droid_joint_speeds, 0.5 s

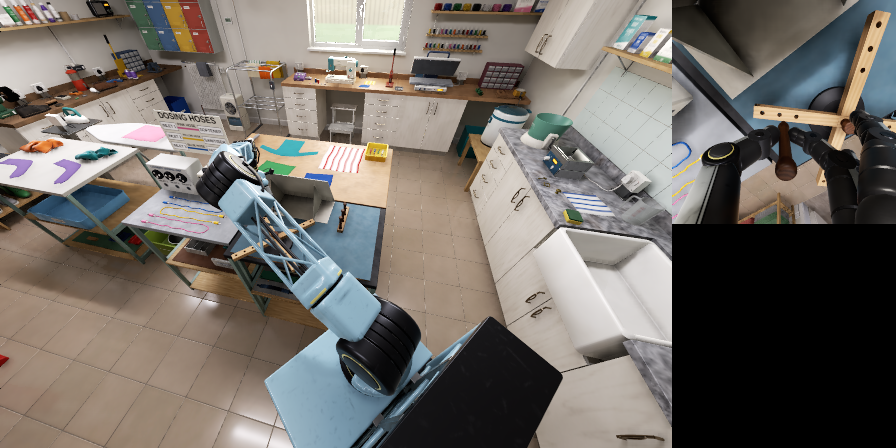R joints -14 66 -42 60 41 70 154, 921 -69 191, -4 1 -100, -100 -1 4, 8, tips 0 -17 175, 30 94 177, 0 15 178, -30 94 176. Torso joints 656. Base. Camera 4 155 947, 54 -41 -73, -61 -79 0

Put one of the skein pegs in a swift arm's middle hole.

[0.01, 0.12, 0.06, -0.04, 0.03, -0.11, 0.02, 1.00, 0.000, 0.000, 0.000, 0.000, 0.000, 0.000, 0.000, 0.000, 0.000, 0.000, 0.000, 0.000, 0.000, 0.000, 0.000, 0.000]
